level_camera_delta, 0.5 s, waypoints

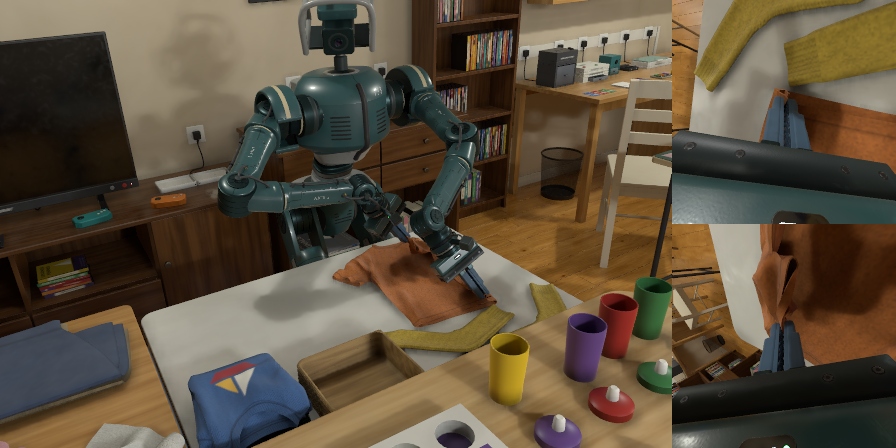R 144 673 1335, 53 79 29, -58 59 -56, 3. L 296 706 1101, 58 78 -25, -80 47 -37, 3. Base. Camera 1496, -2 42 91, 100 6 0

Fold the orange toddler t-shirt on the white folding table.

R478531491496492492502 L497505499500501496497
